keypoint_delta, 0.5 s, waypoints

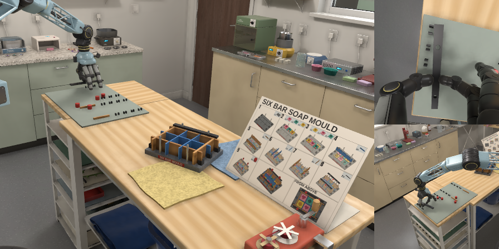R -538 624 1951, 1 100 -1, 71 -1 -70, 10, tips 0 -19 158, 30 97 175, 0 15 161, -30 96 175. Camera 681, 2 40 92, 100 -5 0

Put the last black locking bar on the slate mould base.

R507461490507500493492500507t500508496i500498501m500488493r500499501
